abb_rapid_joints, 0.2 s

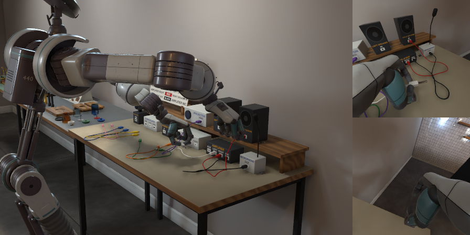R joints 126 77 -125 122 -129 94 -36, 579 -513 1036, 25 0 -97, -1 -100 0, 20, tips 24 30 133, 25 86 135, 9 54 93. L joints 93 28 -105 111 -150 53 -77, 610 -136 898, -7 -37 -93, -98 17 1, 0, tips 24 -42 133, 27 -70 136, 9 -54 82. Torso joints 525. Base. Camera -589 -1731 1571, 57 78 -26, 81 -59 0
T_ROB_R: MoveAbsJ [126.4,76.6,-125.0,122.2,-129.0,94.1,-36.2], vmax, fine, tool0;
T_ROB_R: g_MoveTo 20.2;
T_ROB_R: Set_thumb [24.0,29.8,133.4];
T_ROB_R: Set_index [25.3,86.5,135.3];
T_ROB_R: Set_middle [8.8,54.3,92.6];
T_ROB_L: MoveAbsJ [92.5,28.0,-105.1,111.0,-149.8,52.9,-76.5], vmax, fine, tool0;
T_ROB_L: g_MoveTo 0.0;
T_ROB_L: Set_thumb [23.8,-41.5,133.1];
T_ROB_L: Set_index [27.3,-70.0,136.2];
T_ROB_L: Set_middle [8.9,-53.5,82.4];
Set_torso [525.1];
Set_base [0.0,0.0,0.0];

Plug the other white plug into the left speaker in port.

T_ROB_R: g_MoveTo 20.1;
T_ROB_R: Set_thumb [23.9,29.7,133.4];
T_ROB_R: Set_index [25.2,86.4,135.3];
T_ROB_R: Set_middle [8.9,54.2,91.9];
T_ROB_L: MoveAbsJ [90.1,25.1,-101.3,111.0,-152.7,68.1,-64.4], vmax, fine, tool0;
T_ROB_L: Set_thumb [28.3,-67.5,118.1];
T_ROB_L: Set_index [32.7,-45.0,117.7];
T_ROB_L: Set_middle [8.9,-54.0,79.9];
